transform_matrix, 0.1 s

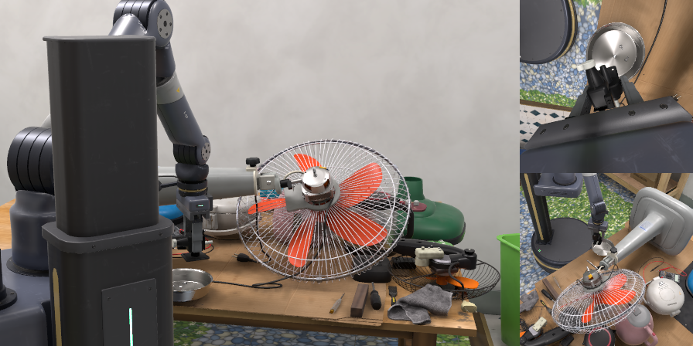R 309 -414 142, 3 -2 -100, 97 -23 4, 52. Camera -1120 416 683, 79 -57 -22, -58 -82 1
matrix: 0.230 0.972 0.035 0.309 0.973 -0.230 -0.019 -0.414 -0.010 0.038 -0.999 0.142; gripper: 0.052

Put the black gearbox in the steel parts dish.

matrix: 0.192 0.981 0.003 0.313 0.981 -0.192 0.003 -0.394 0.004 0.002 -1.000 0.107; gripper: 0.042
